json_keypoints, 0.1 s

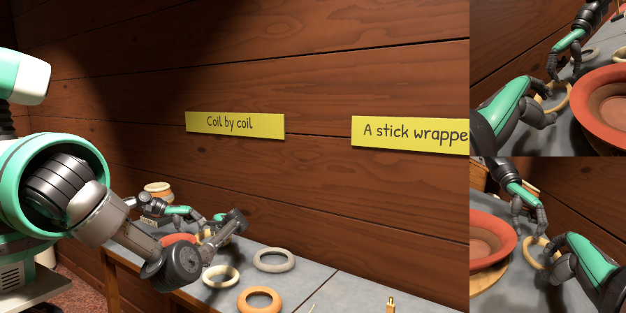R 617 -99 50, 17 42 -89, 63 65 42, 36, tips 15 21 125, 24 72 125, 6 72 125, -10 40 66, -21 39 59. L 612 3 51, 18 -41 -89, -64 64 -42, 36, tips 15 -21 124, 24 -72 125, 6 -72 125, -10 -40 66, -22 -39 60. Base. Camera -281 -829 584, 80 56 -20, 57 -82 -4
{"right": {"points": [596.2, -149.2, 157.4, 599.1, -117.6, 38.3, 634.4, -81.2, 62.0], "thumb": [15.0, 21.2, 124.6], "index": [23.6, 72.1, 125.4], "middle": [6.1, 72.1, 125.5], "ring": [-9.7, 40.3, 66.0], "little": [-21.1, 39.4, 59.4]}, "left": {"points": [590.2, 52.1, 158.1, 593.9, 20.3, 39.1, 629.8, -15.1, 62.8], "thumb": [15.4, -21.3, 123.7], "index": [23.7, -71.7, 124.9], "middle": [6.2, -72.4, 125.2], "ring": [-10.1, -40.2, 65.6], "little": [-21.7, -39.4, 59.5]}, "base": [0.0, 0.0, 0.000]}

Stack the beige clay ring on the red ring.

{"right": {"points": [600.9, -143.8, 138.0, 603.9, -112.3, 18.9, 639.3, -76.0, 42.5], "thumb": [15.1, 21.2, 124.6], "index": [23.8, 71.6, 125.3], "middle": [6.1, 71.8, 125.7], "ring": [-9.7, 40.2, 65.5], "little": [-21.7, 39.4, 59.0]}, "left": {"points": [596.2, 48.1, 138.7, 600.1, 16.5, 19.7, 636.0, -19.0, 43.4], "thumb": [15.5, -21.4, 123.7], "ring": [-10.2, -40.4, 65.3], "little": [-21.5, -39.1, 59.6]}, "base": [0.1, 0.1, 0.000]}
